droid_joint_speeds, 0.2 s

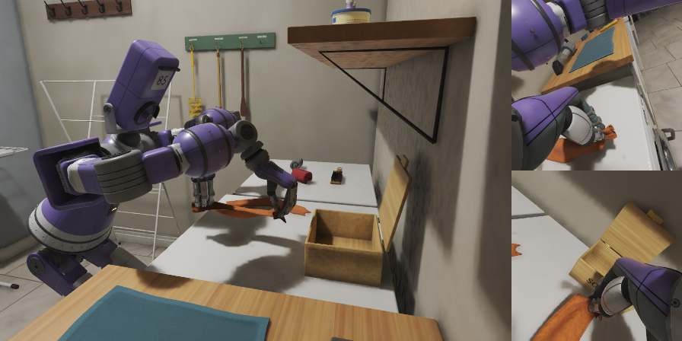R joints 138 39 -89 93 -110 76 -126, 638 -134 104, 0 0 -100, 100 3 0, 0, tips 16 37 125, 21 51 126, 3 48 126, -12 47 122. L joints 140 20 -84 116 85 -62 36, 405 -121 104, 0 -1 -100, -41 91 -1, 0, tips 15 -39 125, 22 -52 126, 4 -48 125, -13 -47 122. Torso joints 277. Base. Camera 739 -929 435, -20 94 -27, 98 21 -1

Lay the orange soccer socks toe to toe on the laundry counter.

[0.01, -0.59, -0.03, -0.24, -0.08, 0.10, 0.33, 1.00, 0.000, 0.000, 0.000, 0.000, 0.000, 0.000, 0.000, 0.000, 0.000, 0.000, 0.000, 0.000, -0.07, 0.73, 0.10, 0.47, 0.17, -0.05, -0.28, 1.00, 0.000, 0.000, 0.000, 0.000, 0.000, 0.000, 0.000, 0.000, 0.000, 0.000, 0.000, 0.000, 0.000, 0.000, 0.000, 0.00]
